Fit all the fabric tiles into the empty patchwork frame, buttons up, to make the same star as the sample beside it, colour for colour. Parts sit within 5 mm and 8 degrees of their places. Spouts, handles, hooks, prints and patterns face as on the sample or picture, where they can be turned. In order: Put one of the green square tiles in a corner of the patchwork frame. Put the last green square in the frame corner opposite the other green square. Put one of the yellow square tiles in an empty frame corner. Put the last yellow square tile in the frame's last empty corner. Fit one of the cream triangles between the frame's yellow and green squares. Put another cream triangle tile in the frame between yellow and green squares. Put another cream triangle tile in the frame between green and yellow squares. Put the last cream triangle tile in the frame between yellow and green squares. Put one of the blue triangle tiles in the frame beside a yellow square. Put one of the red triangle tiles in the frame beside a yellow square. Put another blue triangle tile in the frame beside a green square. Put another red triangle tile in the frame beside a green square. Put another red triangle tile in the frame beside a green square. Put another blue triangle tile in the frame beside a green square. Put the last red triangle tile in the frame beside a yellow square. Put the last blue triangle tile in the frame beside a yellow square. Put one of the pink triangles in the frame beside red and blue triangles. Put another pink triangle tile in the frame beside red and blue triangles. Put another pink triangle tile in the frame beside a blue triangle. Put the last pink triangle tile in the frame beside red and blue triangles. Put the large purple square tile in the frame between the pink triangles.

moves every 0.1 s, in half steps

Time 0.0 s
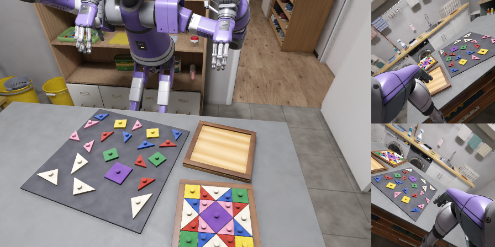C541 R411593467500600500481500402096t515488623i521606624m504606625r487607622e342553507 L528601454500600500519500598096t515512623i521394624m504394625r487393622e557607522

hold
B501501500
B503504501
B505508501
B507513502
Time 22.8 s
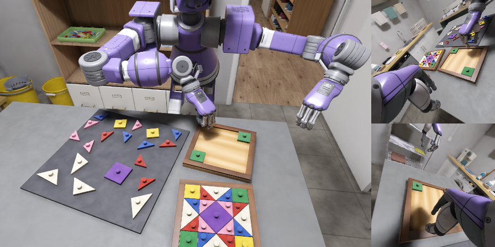C541 R516642408501600499567499426014t515527625i515568626m506543573r490541566e420597429 L594621391500600500573500568025t515473624i521433625m504433625r488433622e628598472

R398500516501498502500m500501501e403492561
R396500518e404488572
R398500516e408492581
R400500517502498501500e416490589
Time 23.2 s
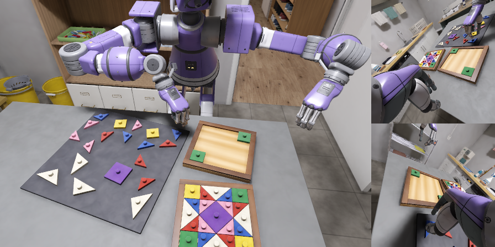C541 R490642413500600499568500426014t515527625i515567626m507544574r490541566e399596444 L594621391500600500573500568025t515473624i521433625m504433625r488433622e628598473

R400500517e424490598
R400500517e433490604
R398502516e442488609
R396502518500498500500e453484614
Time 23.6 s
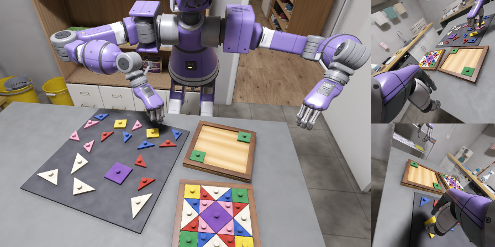C541 R468642416500600500568500427014t515527625i515567626m507544574r490541566e384593467 L594621391500600500573500568025t515473624i521433625m504433625r488433622e628598473

R398500516
R398500516
R407502515502498501500
R416506513
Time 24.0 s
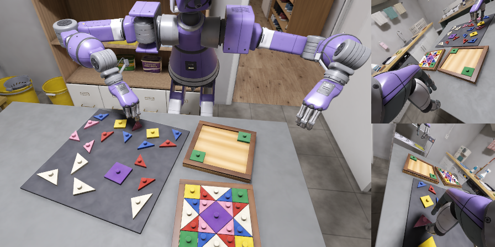C541 R446642420501600500569499428014t515527625i515567626m507544574r490541566e378591490 L594621391500600500573500568025t515473624i521433625m504433625r488433622e628598472

R431512511
R448518509
R469520506
R485516502
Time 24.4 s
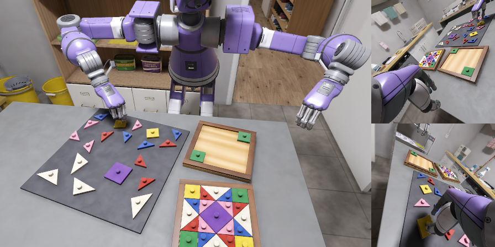C541 R435646422501600500570500428014t515527625i515567626m507544574r490541566e377590500 L594621391500600500573500568025t515473624i521433625m504433625r488433622e628598472

R494510500
hold
R500500500
hold
R500502500t500504500i500497500
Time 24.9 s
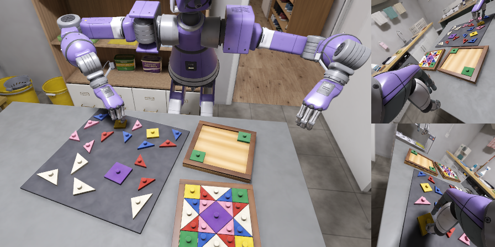C541 R434647422500600500570500428014t515527625i515567626m506544574r490541566e377590500 L594621391500600500573500568025t515473624i521433625m504433625r488433622e628598472

R500510500t500506500i500494500
R500520500500498500500t500506500
R500520500t500506500i501494500
R500514500t500505500i501494500
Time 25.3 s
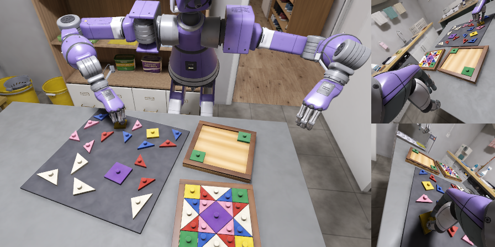C541 R434651422500600500570500429004t515534625i516561626m506544574r490541566e377591500 L594621391500600500573500568025t515473624i521433625m504433625r488433622e628598472

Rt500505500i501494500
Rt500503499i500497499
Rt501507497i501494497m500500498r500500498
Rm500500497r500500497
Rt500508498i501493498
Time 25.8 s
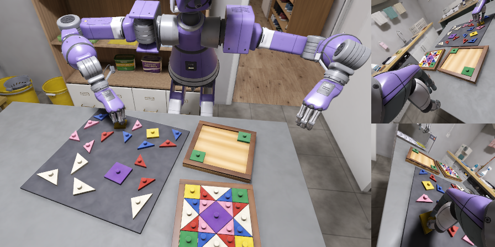C541 R434651422500600500570500429002t515535624i516559625m507544573r490541564e377591500 L594621391500600500573500568025t515473624i521433625m504433625r488433622e628598472

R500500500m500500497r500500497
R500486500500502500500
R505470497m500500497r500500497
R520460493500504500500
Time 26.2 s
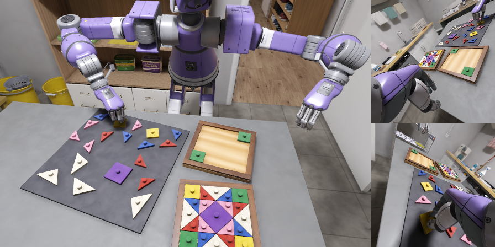C541 R434648421500600500570500428002t515535625i516559626m507544570r490541561e377590500 L594621391500600500573500568025t515473624i521433625m504433625r488433622e628598472

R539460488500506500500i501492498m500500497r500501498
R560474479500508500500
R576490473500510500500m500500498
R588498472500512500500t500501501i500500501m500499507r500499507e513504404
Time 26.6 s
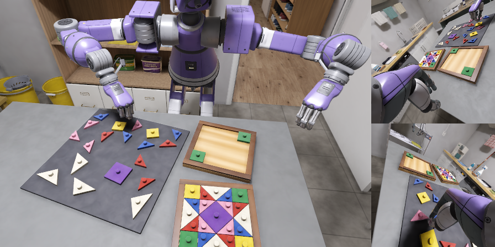C541 R447642417500600500565500424000t515540623i517553624m507544567r490542559e378592488 L594621391500600500573500568025t515473624i521433625m504433625r488433622e628598472

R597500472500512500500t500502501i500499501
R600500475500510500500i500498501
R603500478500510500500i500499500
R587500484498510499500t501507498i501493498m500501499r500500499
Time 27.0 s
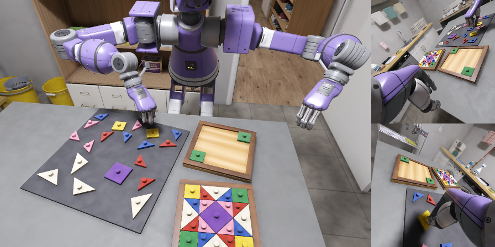C541 R465642412500600501560501420000t515541625i516554626m507543574r490540566e386593463 L594621391500600500573500568025t515473624i521433625m504433625r488433622e628598472

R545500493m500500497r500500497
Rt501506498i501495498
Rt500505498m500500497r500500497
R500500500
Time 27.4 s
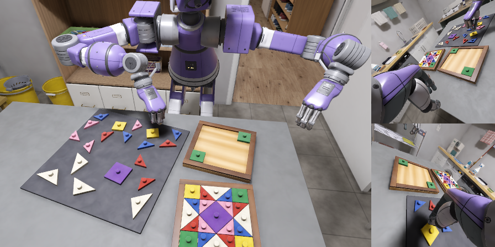C541 R474642411500600500557500418000t515542625i516553626m507543571r490540563e389594458 L594621391500600500573500568025t515473624i521433625m504433625r488433622e628598472

R500500500t500499500i500501500r500500499
R494500500t500490500i499509500m500500503r500500503
R478500504500498500500t500485500i498514500m500500504r500500504
R458500510
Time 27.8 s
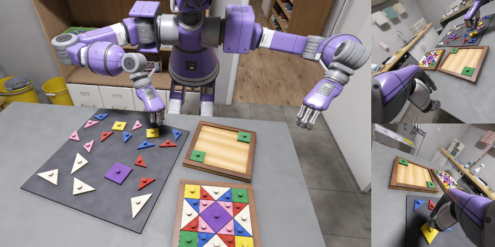C541 R472642411500600500557500418002t515534624i516560625m507544572r490540564e388594460 L594621390500600500573500568025t515473624i521433625m504433625r488433622e628598472

R436502514500496500500
R421502516500496500500
R406500518500496500500
R401502521500496500500
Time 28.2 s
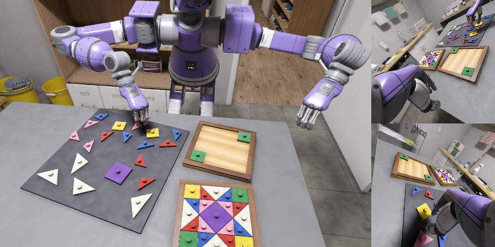C541 R456642415500600499560500420014t515527624i515567625m507544574r490540566e380593478 L594621391500600500573500568025t515473624i521433625m504433625r488433622e628598473

R404512520502496501500
R417522517502496501500
R432524513500496500500
R450522509500496500500
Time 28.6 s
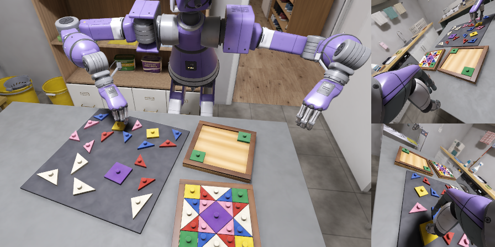C541 R437646418500600500562500421014t515526624i515567625m507544574r490540566e377591496 L594621391500600500573500568025t515473624i521433625m504433625r488433622e628598472

R469520506
R485516502
hold
R500502500
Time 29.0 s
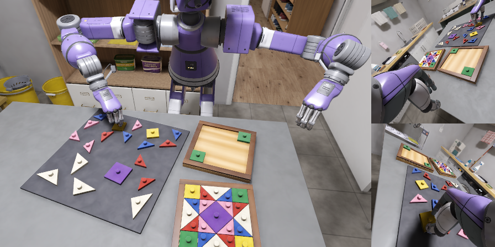C541 R433649419500600500563500422014t515526624i515567625m507544574r490540566e377591499 L594621391500600500573500568025t515473624i521433625m504433625r488433622e628598472

hold
hold
R500496500
R501494498
R504496493
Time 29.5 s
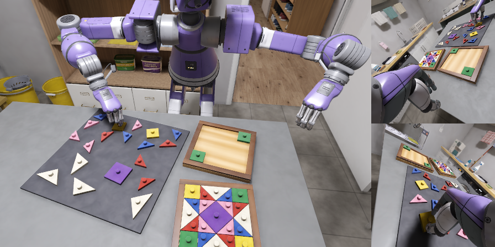C541 R433648419500600500563500422014t515526624i515567625m507544574r490540566e377590499 L594621391500600500573500568025t515473624i521433625m504433625r488433622e628598472

R507500489
R505504491
R502506494
hold
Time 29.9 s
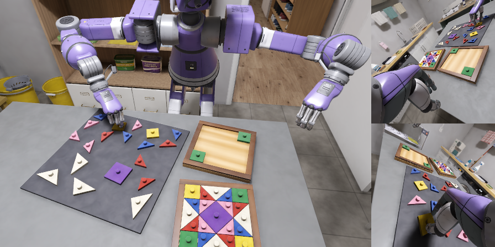C541 R434649417500600500563500422014t515526624i515567625m507544574r490540566e377591497 L594621391500600500573500568025t515473624i521433625m504433625r488433622e628598472

hold
hold
R500510500t500506500i500495500
R499520502
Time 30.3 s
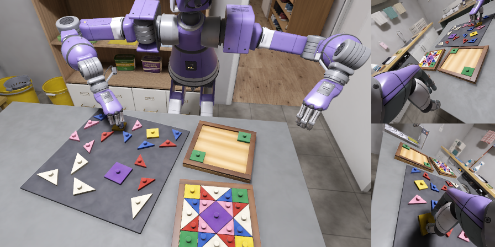C541 R434650417500600500563500422013t515527624i515566626m507544574r490540566e377591497 L594621391500600500573500568025t515473624i521433625m504433625r488433622e628598472

R499520502i500495500
R499518502t500500499i501494500
Ri501493500
R498520501i501493500
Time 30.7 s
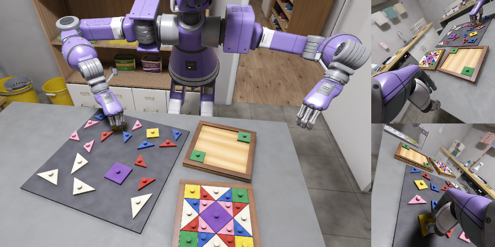C541 R434651417501600498563498422010t515527624i515561626m507544574r490540566e377591497 L594621391500600500573500568025t515473624i521433625m504433625r488433622e628598473

Rt500501500i501492499
Rt500501500i501492499
Ri501491499
R497518505t500505499i501492497
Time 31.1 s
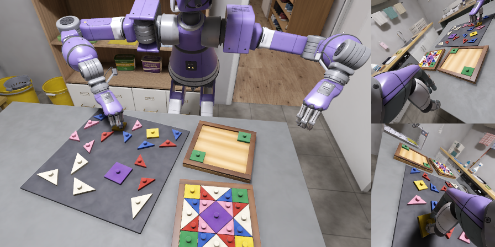C541 R434651416501600498563498422010t515526624i515559627m507544574r490540566e378591497 L594621391500600500573500568025t515473624i521433625m504433625r488433622e628598473

R497504505t501507499i502491497m500500497r500500497
R501486504
R518468496501502502500t501507499i501494498m500500497r500500497
R540460488500504500500m500500497r500500497
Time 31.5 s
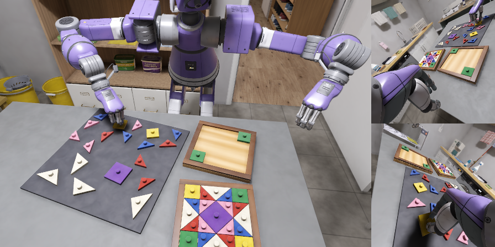C541 R437646416500600500562500421005t515529624i517554625m507544571r490541563e377591496 L594621391500600500573500568025t515473624i521433625m504433625r488433622e628598472

R561466481500506500500t500506499m500500497
R576476479i501494498m500500497r500501497e508500425
R591486477500504500500
R597494476500506500500
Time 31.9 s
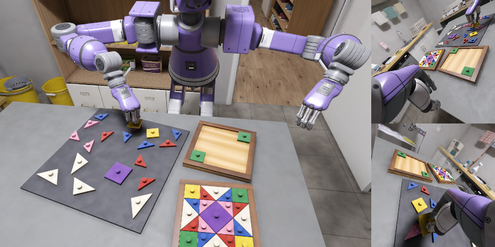C541 R454642412500600500559500419005t515529624i517554625m507544567r490541559e380592480 L594621391500600500573500568025t515473624i521433625m504433625r488433622e628598472

R603500480500506500500
R600500483500506500500
R603500486e555510395
R606500491500504500500e567510396
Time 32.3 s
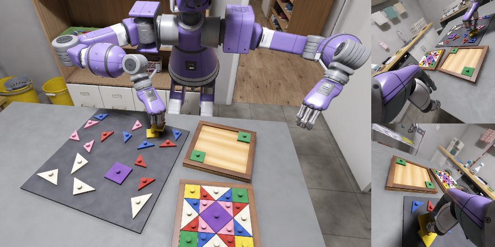C541 R477642409499600500556500417005t515529624i517554625m507544567r490542559e390595456 L594621391500600500573500568025t515473624i521433625m504433625r488433622e628598472

R604500497498506499500e578508403
R605500503499506498500e581510412
R602500506501506498500e592508419
R603500509500506500500e597506424
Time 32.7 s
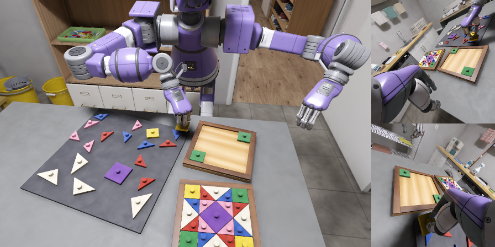C541 R500642409500600500552500414005t515529624i517554625m507544567r490542559e408597437 L594621391500600500573500568025t515473624i521433625m504433625r488433622e628598472

R599500510e598504437
R586502511500504500500e590504451
R565506511500506500500
R549508509
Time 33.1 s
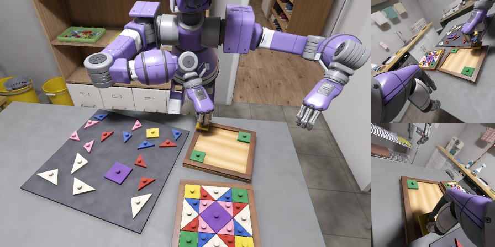C541 R517643412499600500549500413005t515529624i517554625m507544567r490542559e428598425 L594621391500600500573500568025t515473624i521433625m504433625r488433622e628598472

R531512506498502499500
R516514502
R504510501
R500504500501500498500
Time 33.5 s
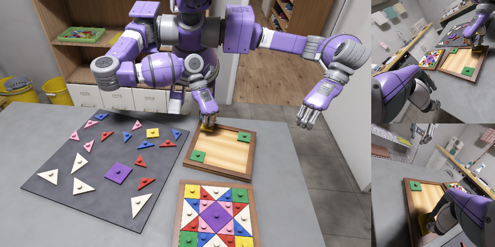C541 R520645412500600499548500412005t515529624i517554625m507544567r490542559e433599424 L594621391500600500573500568025t515473624i521433625m504433625r488433622e628598472

Rt502506499m500500499
hold
hold
R501504496500504500500
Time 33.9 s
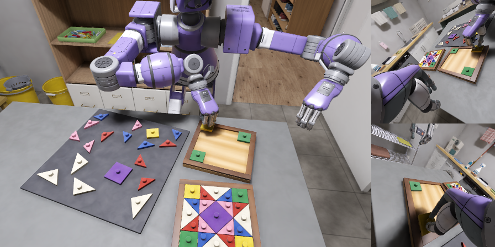C541 R520645412500600500548499412005t516529625i517554625m507544567r490542559e433600424 L594621391500600500573500568025t515473624i521433625m504433625r488433622e628598472

R502508492500506500500
R502514492500504500500
R501516498
R499512502
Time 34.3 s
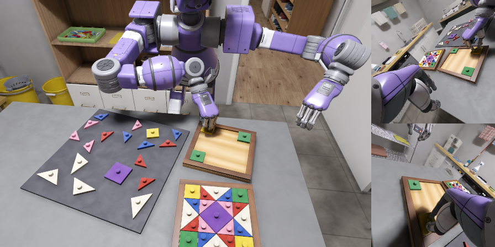C541 R521648411500600500545500411005t516529625i517554625m507544567r490542559e433602424 L594621391500600500573500568025t515473624i521433625m504433625r488433622e628598472

R497506505
hold
hold
hold
R500502500t500503499i500497499
